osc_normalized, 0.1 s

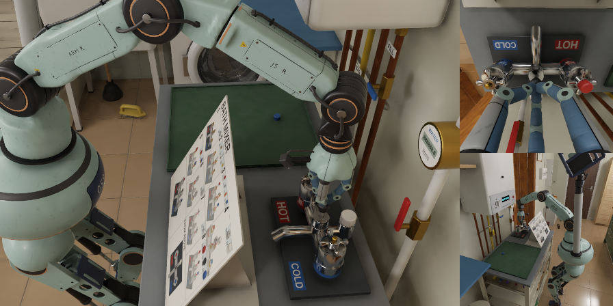R 583 -207 154, 1 0 -100, 49 87 0, 0, tips 0 -7 146, 6 3 146, -6 3 146. Base. Camera 349 -807 827, 4 75 -66, 100 -6 0

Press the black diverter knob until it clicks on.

[-0.021, 0.023, 0.072, 0.000, 0.000, 0.000, 0.93, 0.000, -0.078, 0.013, 0.081, 0.047, 0.022, -0.081, 0.046, 0.022, 0.000, 0.000, 0.000]
